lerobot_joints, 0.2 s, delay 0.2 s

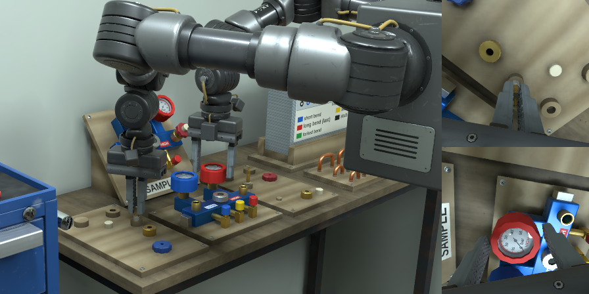R joints 100 1 -116 85 -64 12 72, 530 -32 75, 0 0 -100, -97 -23 0, 69. L joints 94 18 -116 84 -66 7 87, 570 179 38, 0 0 -100, 93 36 0, 8. Torso joints 677. Base. Camera -340 1237 595, 53 -79 -29, -82 -57 4
{"right_j1.pos": 99.7, "right_j2.pos": 0.6, "right_j3.pos": -116.4, "right_j4.pos": 85.5, "right_j5.pos": -64.3, "right_j6.pos": 11.6, "right_j7.pos": 71.9, "right_grip.pos": 63, "left_j1.pos": 94.4, "left_j2.pos": 18.3, "left_j3.pos": -116.1, "left_j4.pos": 84.3, "left_j5.pos": -65.6, "left_j6.pos": 6.5, "left_j7.pos": 87.3, "left_grip.pos": 7, "t1.pos": 677.1, "forward.pos": 0.0, "left.pos": 0.0, "turn_left.pos": 0.0}

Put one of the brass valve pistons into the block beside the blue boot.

{"right_j1.pos": 103.0, "right_j2.pos": 7.5, "right_j3.pos": -112.1, "right_j4.pos": 92.4, "right_j5.pos": -68.8, "right_j6.pos": 11.9, "right_j7.pos": 86.0, "right_grip.pos": 54, "left_j1.pos": 99.2, "left_j2.pos": 17.3, "left_j3.pos": -114.2, "left_j4.pos": 93.1, "left_j5.pos": -68.2, "left_j6.pos": 7.6, "left_j7.pos": 96.2, "left_grip.pos": 0, "t1.pos": 675.3, "forward.pos": 0.1, "left.pos": 0.0, "turn_left.pos": 0.0}
